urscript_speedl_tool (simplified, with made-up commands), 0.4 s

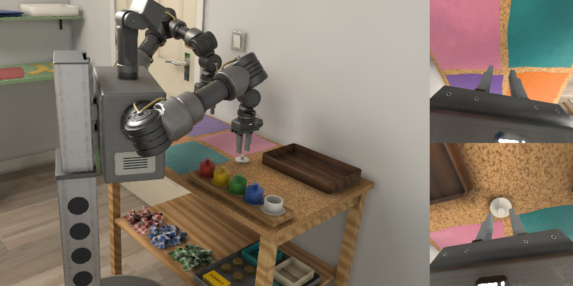R 146 631 1566, -1 100 0, -74 -1 -67, 34. L 2 547 1745, 0 100 0, -89 0 -45, 34. Base. Camera 687, 2 36 93, 100 -6 0

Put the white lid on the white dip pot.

right: speedl(in_tool([-0.001, -0.002, 0.057, 0.01, 0.00, 0.00]), a=5)
right: rq_move(177)
left: speedl(in_tool([0.000, 0.000, 0.000, 0.00, 0.00, 0.00]), a=5)
left: rq_move(177)
set_base([0.000, 0.000, 0.000])
